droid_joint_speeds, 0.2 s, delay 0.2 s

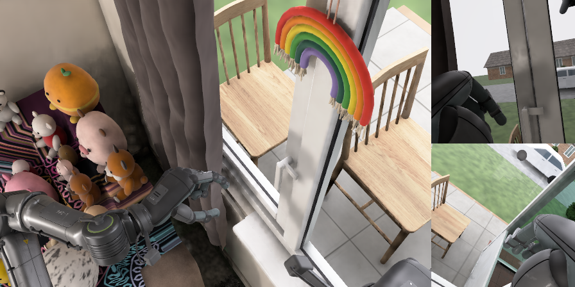R joints 144 9 12 17 -114 26, 591 55 1617, 0 0 -100, 100 0 0, 114, tips 18 -13 147, 25 124 148, 5 125 149, -15 125 145, -33 123 122. L joints 46 99 133 63 -72 91, 550 410 1393, 68 -25 -69, -71 -43 -56, 28, tips 18 -23 148, 18 -86 149, 7 -51 87, -12 -48 77, -26 -47 70. Torso joints 695. Camera 361 46 2291, 25 46 -86, 83 -56 -6

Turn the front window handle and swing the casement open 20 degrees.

[0.05, 0.00, -0.09, 0.00, 0.05, -0.01, 0.00, 0.000, 0.000, 0.000, 0.000, 0.000, 0.000, 0.000, 0.000, 0.000, 0.000, 0.000, 0.000, 0.000, 0.000, 0.000, 0.16, -0.75, 0.05, -0.60, -0.68, 0.24, 0.70, 0.000, 0.000, 0.000, 0.000, 0.000, 0.000, 0.000, 0.000, 0.000, 0.000, 0.000, 0.000, 0.000, 0.000, 0.000, 0.000]
